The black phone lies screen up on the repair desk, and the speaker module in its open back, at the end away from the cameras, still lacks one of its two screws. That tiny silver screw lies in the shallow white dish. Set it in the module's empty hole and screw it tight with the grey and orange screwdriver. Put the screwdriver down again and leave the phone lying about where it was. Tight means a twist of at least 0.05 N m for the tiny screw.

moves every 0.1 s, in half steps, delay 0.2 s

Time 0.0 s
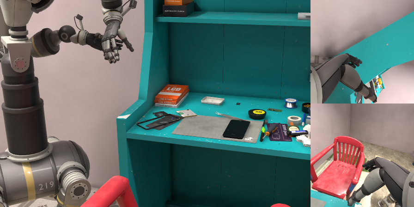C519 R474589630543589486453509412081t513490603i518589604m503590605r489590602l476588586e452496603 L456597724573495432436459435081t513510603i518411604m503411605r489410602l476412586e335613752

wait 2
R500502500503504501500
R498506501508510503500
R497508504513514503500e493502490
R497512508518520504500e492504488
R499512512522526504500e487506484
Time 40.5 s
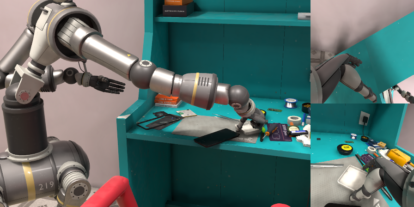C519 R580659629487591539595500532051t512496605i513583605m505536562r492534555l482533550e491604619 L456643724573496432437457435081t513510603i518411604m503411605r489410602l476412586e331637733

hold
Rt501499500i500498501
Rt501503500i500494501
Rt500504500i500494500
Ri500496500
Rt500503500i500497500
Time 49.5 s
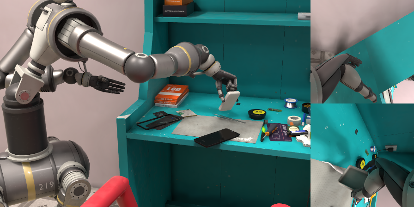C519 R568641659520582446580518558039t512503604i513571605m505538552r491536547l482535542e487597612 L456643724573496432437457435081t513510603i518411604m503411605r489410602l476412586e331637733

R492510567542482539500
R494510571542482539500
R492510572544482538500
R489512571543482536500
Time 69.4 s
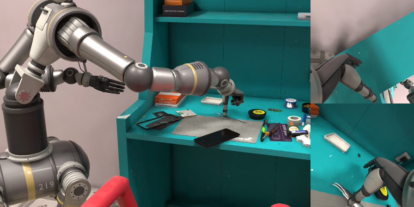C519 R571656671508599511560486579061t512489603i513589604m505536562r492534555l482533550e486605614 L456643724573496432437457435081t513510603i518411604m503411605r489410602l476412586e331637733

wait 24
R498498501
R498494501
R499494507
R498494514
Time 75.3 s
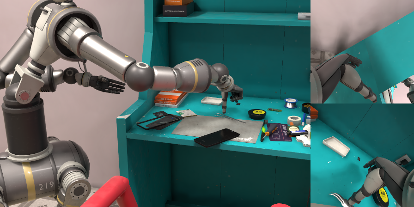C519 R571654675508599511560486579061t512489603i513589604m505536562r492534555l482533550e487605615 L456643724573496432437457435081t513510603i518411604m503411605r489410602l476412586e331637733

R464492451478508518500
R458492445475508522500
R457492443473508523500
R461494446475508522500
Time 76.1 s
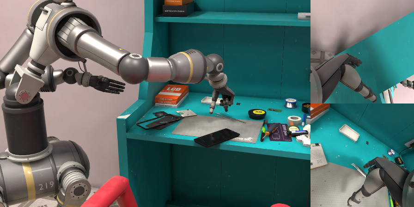C519 R557652657485598484567522571061t512489603i513589604m505536562r492534555l482533550e483596608 L456643724573496432437457435081t513510603i518411604m503411605r489410602l476412586e331637733

R501506502
R503504505
R505502506
R505500506
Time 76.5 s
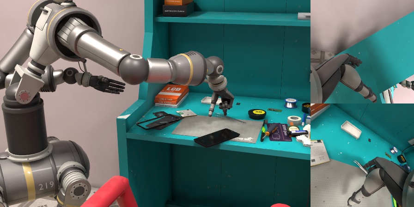C519 R557655656483597483566524571061t512489603i513589604m505536562r492534555l482533550e483597608 L456643724573496432437457435081t513510603i518411604m503411605r489410602l476412586e331637733

R505500506
R505500506
R507500505
R507500505
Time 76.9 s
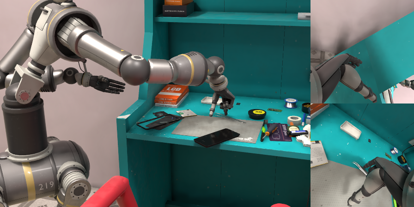C519 R558655658483597483566524571061t512489603i513589604m505536562r492534555l482533550e484598610 L456643724573496432437457435081t513510603i518411604m503411605r489410602l476412586e331637733

R505500506
R503498505
R505492504
R505486504
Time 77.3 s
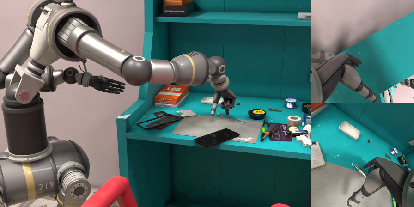C519 R559655659483597483566524571061t512489603i513589604m505536562r492534555l482533550e485599611 L456643724573496432437457435081t513510603i518411604m503411605r489410602l476412586e331637733

R504478503
R500476500
R500484500
R500494500
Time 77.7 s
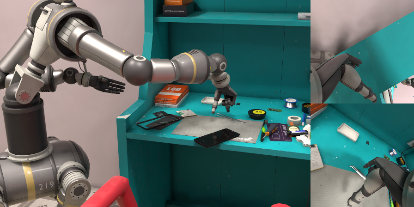C519 R560651660483597483566524571061t512489603i513589604m505536562r492534555l482533550e486598611 L456643724573496432437457435081t513510603i518411604m503411605r489410602l476412586e331637733

hold
hold
hold
hold
hold
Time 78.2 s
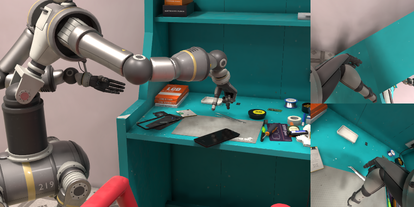C519 R560650659483597483566524571061t512489603i513589604m505536562r492534555l482533550e486598611 L456643724573496432437457435081t513510603i518411604m503411605r489410602l476412586e331637733

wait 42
R495506494
R489512488
R486516485
R486518485
R490516489
R496514497
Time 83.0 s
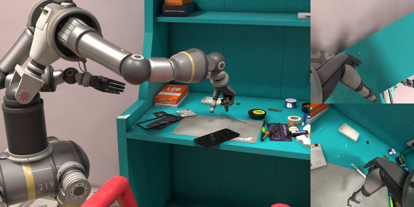C519 R558652657483597483566524571061t512489603i513589604m505536562r492534555l482533550e484597609 L456643724573496432437457435081t513510603i518411604m503411605r489410602l476412586e331637733

R500510500
R501506502
R502502504
R505502504
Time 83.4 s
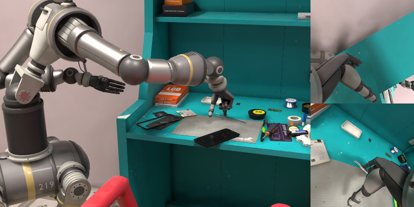C519 R557655656483597483566524571061t512489603i513589604m505536562r492534555l482533550e483597608 L456643724573496432437457435081t513510603i518411604m503411605r489410602l476412586e331637733

R505500506
R505500504
hold
hold
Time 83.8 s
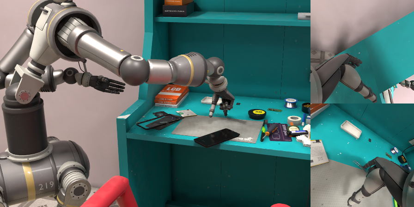C519 R557656657483597483566524571061t512489603i513589604m505536562r492534555l482533550e484598609 L456643724573496432437457435081t513510603i518411604m503411605r489410602l476412586e331637733

hold
hold
hold
hold
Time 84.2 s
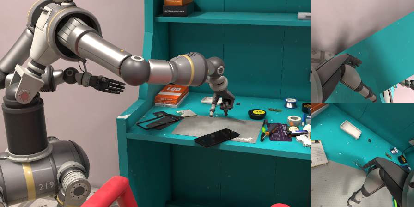C519 R558656657483597483566524571061t512489603i513589604m505536562r492534555l482533550e484598609 L456643724573496432437457435081t513510603i518411604m503411605r489410602l476412586e331637733

hold
hold
hold
hold
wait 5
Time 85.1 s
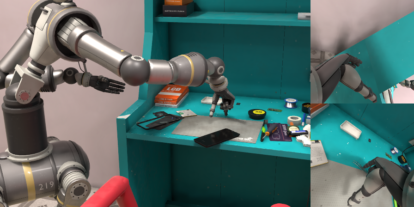C519 R558656657483597483566524571061t512489603i513589604m505536562r492534555l482533550e484598609 L456643724573496432437457435081t513510603i518411604m503411605r489410602l476412586e331637733

hold
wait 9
R501500502
R504500503
R505500504
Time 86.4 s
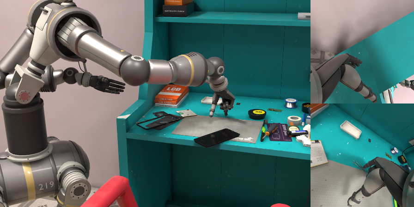C519 R558656657483597483566524571061t512489603i513589604m505536562r492534555l482533550e484598609 L456643724573496432437457435081t513510603i518411604m503411605r489410602l476412586e331637733

R505500504
R503500505
R502500504
hold
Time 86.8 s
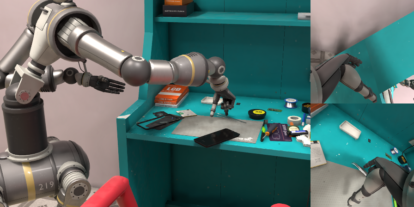C519 R558656658483597483566524571061t512489603i513589604m505536562r492534555l482533550e485599610 L456643724573496432437457435081t513510603i518411604m503411605r489410602l476412586e331637733

hold
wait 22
R500490500
R500482500501500497500
R499480494511500490500
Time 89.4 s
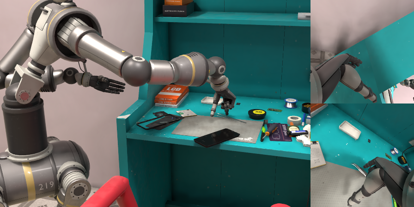C519 R559655658483597483566524571061t512489603i513589604m505536562r492534555l482533550e485599610 L456643724573496432437457435081t513510603i518411604m503411605r489410602l476412586e331637733

R497484486521500480500
R494492480533500472500
R492496480537500467500
R494498479534500469500
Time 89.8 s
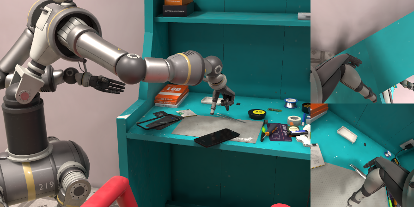C519 R558652656497600497568504573061t512489603i513589604m505536562r492534555l482533550e478593603 L456643724573496432437457435081t513510603i518411604m503411605r489410602l476412586e331637733

R497498481527502475500
R499500489515502486500
hold
R501500502502500499500
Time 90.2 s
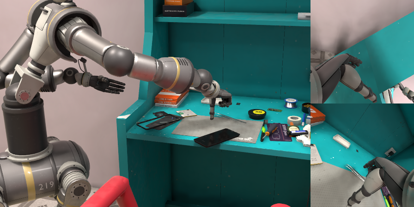C519 R558651653515598516567478571061t512489603i513589604m505536562r492534555l482533550e472586598 L456643724573496432437457435081t513510603i518411604m503411605r489410602l476412586e331637733

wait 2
R500500500
Rt508505502i501503499m500500502
Rt532523501i503512495m499503517r500498506l500500501
Rt549549489i506524486m498532541r498513534l499502517
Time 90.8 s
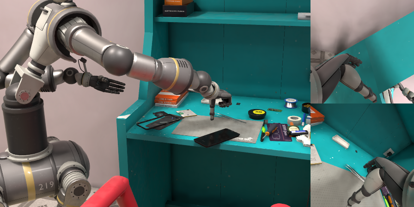C519 R558651654515597517567477571061t512489603i513589604m505536562r492534555l482533550e472586598 L456643724573496432437457435081t513510603i518411604m503411605r489410602l476412586e331637733

Rt543570472i508529478m498576532r494553545l492524536
Rt510576460i507521482m499585509r494581525l483560527
Rt487557467i504510490r495578494l486566507
Rt485529482m501520490l488546489
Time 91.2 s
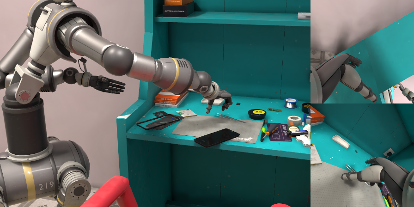C519 R558651654515597517567477571043t566543588i519614589m503583606r488558599l480541578e472586598 L456643724573496432437457435081t513510603i518411604m503411605r489410602l476412586e331637733

Rt491509495i501500500m501503497r500513491l497517489
Rt494498506i502496504m500472514r501491507l499501499
Rt490491512i503487511m500429503r503446517l504474512
Rt484486514i502479514m501415469r506416490l512441501
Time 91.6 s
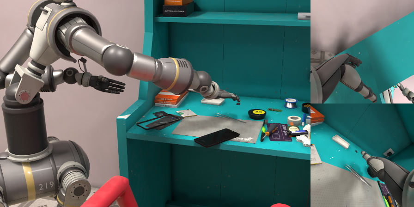C519 R558651654515597517567477571022t552584564i522618585m504621593r485619585l466599575e472586598 L456643724573496432437457435081t513510603i518411604m503411605r489410602l476412586e331637733

Rt481484510i502485510m501441451r506427456l515436474
Rt485488506i500491505m501478460l509458460
Rt491495501
Rt497498500i500499500m500500494l503500489
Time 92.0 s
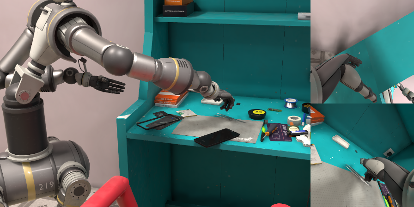C519 R558651654515597517567477571000t533570579i524595601m505534565r492532568l477534569e472586598 L456643724573496432437457435081t513510603i518411604m503411605r489410602l476412586e331637733

Rt500499500m500501495r500501496l501501496
R500510500i500500499
R499524498t500499500m500500498
R499538498l500500499
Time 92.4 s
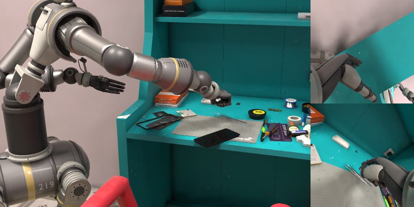C519 R558651654515597517567477571000t528567579i524591603m505534555r492531551l481531548e472586598 L456643724573496432437457435081t513510603i518411604m503411605r489410602l476412586e331637733

R499542498
R499534498
R500520500
R500510500
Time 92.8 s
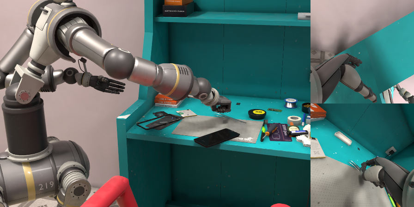C519 R558658653515597517567477571000t528566579i524589604m505534553r492532550l481532546e473590599 L456643724573496432437457435081t513510603i518411604m503411605r489410602l476412586e331637733

hold
hold
R499496503i501503498
R497492504i501504497
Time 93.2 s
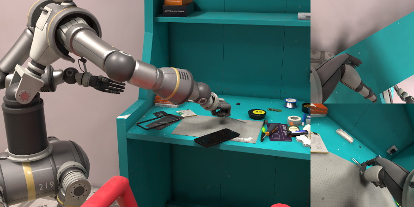C519 R558661653515597517567477571000t528566579i524589604m505534553r492532549l481532546e473592599 L456643724573496432437457435081t513510603i518411604m503411605r489410602l476412586e331637733

R500494504i501504497
R503498505i500504498
R503504505i500503498
R501506502
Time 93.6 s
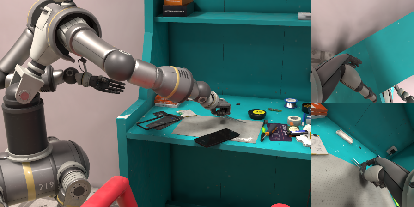C519 R558660654516597517567477571000t528566579i524590604m505534553r492532549l481532546e473591599 L456643724573496432437457435081t513510603i518411604m503411605r489410602l476412586e331637733

R503506501
R504504503
R505502504e506498504
R503502505
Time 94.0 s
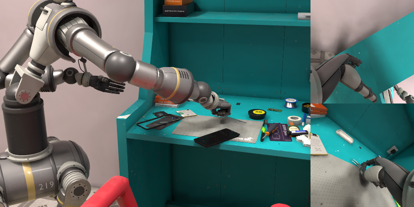C519 R558661654515597517567477571000t528566579i524590604m505534553r492532549l481532546e473592600 L456643724573496432437457435081t513510603i518411604m503411605r489410602l476412586e331637733

R505500504
R505502504
R505502504
R505500504
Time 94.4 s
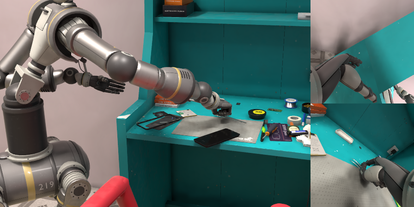C519 R559661655515597517567477571000t528566579i524590604m505534553r492532549l481532546e474592600 L456643724573496432437457435081t513510603i518411604m503411605r489410602l476412586e331637733

R505500504
R505500506
R505498506
R505496506
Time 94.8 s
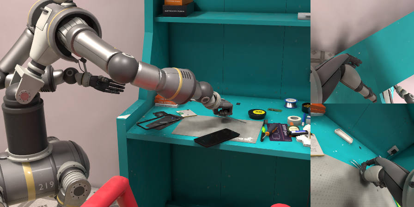C519 R560662656515597517567477571000t528566579i524590604m505534553r492532549l481532546e475594601 L456643724573496432437457435081t513510603i518411604m503411605r489410602l476412586e331637733

R505492504
R505486504
R502478504
R500476500
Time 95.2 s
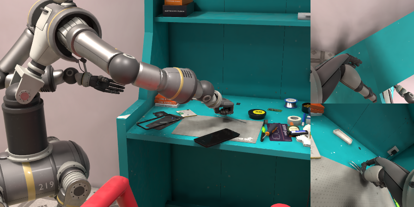C519 R561661658515597517567477571000t528566579i524590604m505534553r492532549l481532546e476594602 L456643724573496432437457435081t513510603i518411604m503411605r489410602l476412586e331637733

R499484498
R500494500
hold
hold
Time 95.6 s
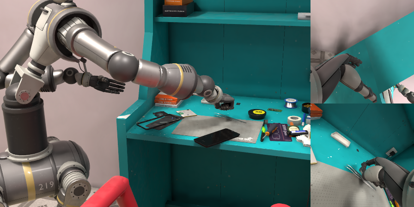C519 R561656658515597517567477571000t528566579i524590604m505534553r492532549l481532546e475592601 L456643724573496432437457435081t513510603i518411604m503411605r489410602l476412586e331637733

R499500498498514501500
R498500496498528501500
R499498498500532500500
R499500498502532499500
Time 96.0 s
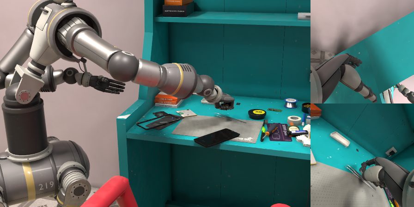C519 R561657658516598515570478568000t528566579i524590604m505534553r492532549l481532546e475592601 L456643724573496432437457435081t513510603i518411604m503411605r489410602l476412586e331637733

R499500498500534500500
R496500497501538502500
R498500496500544500500e495512498
R500500496500548500500
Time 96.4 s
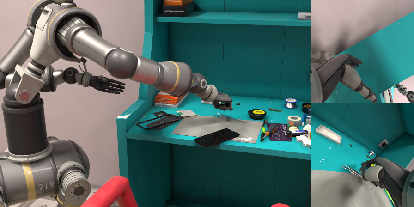C519 R561656657519598510586478546000t528566579i524590604m505534553r492532549l481532546e474589599 L456643724573496432437457435081t513510603i518411604m503411605r489410602l476412586e331637733

R500500496500552500500
R503496496501554497500
R501498497501554497500
R500500496500554500500
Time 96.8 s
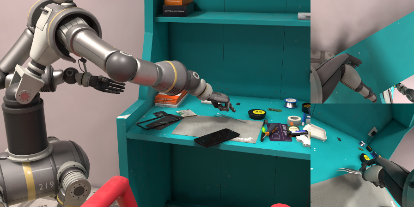C519 R561656656522598503597478513000t528566579i524590604m505534553r492532549l481532546e474594601 L456643724573496432437457435081t513510603i518411604m503411605r489410602l476412586e331637733

R500500496500554500500
R500500496498554501500
R500500496498554501500
R500500496500552500500
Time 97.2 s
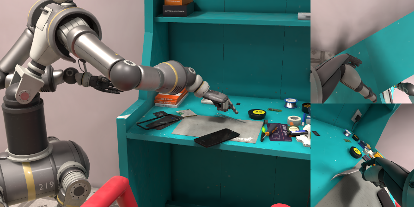C519 R561656655522597494594477473000t528566579i524590604m505534553r492532549l481532546e478604606 L456643724573496432437457435081t513510603i518411604m503411605r489410602l476412586e331637733

R500500496500550500500
R499508498499542503500e523530540
R499518498498526501500
R499524498
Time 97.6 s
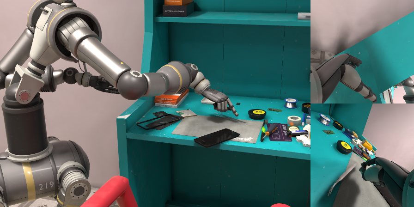C519 R561656654518597487577478440000t528566579i524590604m505534553r492532549l481532546e483613615 L456643724573496432437457435081t513510603i518411604m503411605r489410602l476412586e331636733

R499528498500502500500
R502524499
R504514500
R506504499
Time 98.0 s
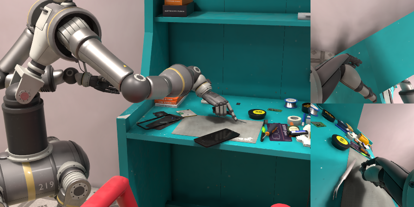C519 R561660653517597485572477434000t528566579i524590604m505534553r492532549l481532546e483615617 L456643724573496432437457435081t513510603i518411604m503411605r489410602l476412586e331636733

R507500501
R507500501
R507500501
R506500499
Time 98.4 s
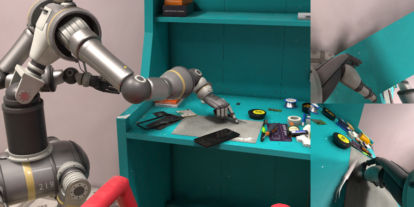C519 R562662653517597485572477434000t528566579i524590604m505534553r492532549l481532546e483616618 L456643724573496432437457435081t513510603i518411604m503411605r489410602l476412586e331636733

R506500499
R507500496
R507500496
R506500495
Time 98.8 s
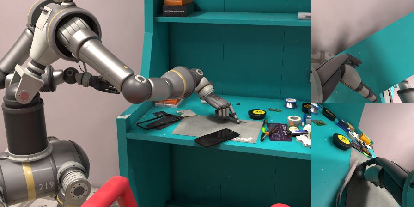C519 R563662653517597485572477434000t528566579i524590604m505534553r492532549l481532546e484617618 L456643724573496432437457435081t513510603i518411604m503411605r489410602l476412586e331636733

R504500495
R504500494
R504500494
R504498494
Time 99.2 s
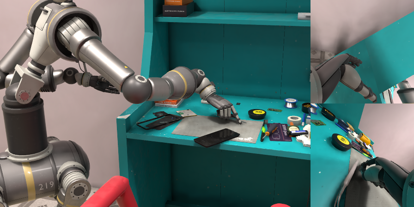C519 R565662652517597485572477434000t528566579i524590604m505534553r492532549l481532546e484617618 L456643724573496432437457435081t513510603i518411604m503411605r489410602l476412586e331636733

R503496496
R502488499
R500478500
R500470500
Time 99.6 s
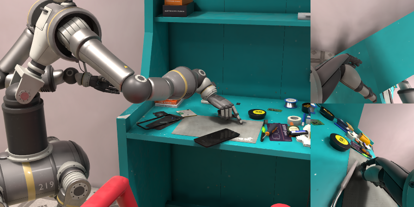C519 R565662651517597485572477434000t528566579i524590604m505534553r492532549l481532546e484616618 L456643724573496432437457435081t513510603i518411604m503411605r489410602l476412586e331636733

R499472498
R499480498
hold
R500498500
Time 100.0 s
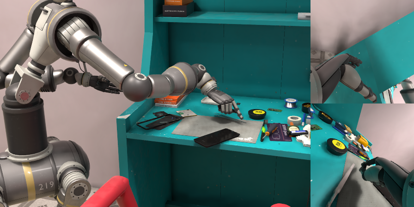C519 R565656651517597485572477434000t528566579i524590604m505534553r492532549l481532546e484614617 L456643724573496432437457435081t513510603i518411604m503411605r489410602l476412586e331636733

hold
hold
hold
Re496516506
Re490532512
